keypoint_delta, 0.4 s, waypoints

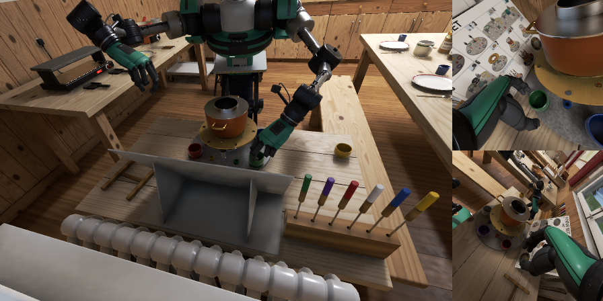R -268 264 608, -1 100 1, 96 1 -26, 22, tips 15 28 124, 23 65 126, 6 65 125, -10 41 66, -22 39 59. L 94 480 520, -11 98 19, 82 -2 57, 65, tips 15 -6 125, 24 -87 126, 6 -87 125, -10 -41 65, -22 -40 58. Base. Camera 1261, -5 67 74, 100 7 0

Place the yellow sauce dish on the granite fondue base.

R500500500505500499496500501t500501500m500500500r500500500l501500501 L540478496504500503496501497t500500500i500500500m500501500r500500501l501500501
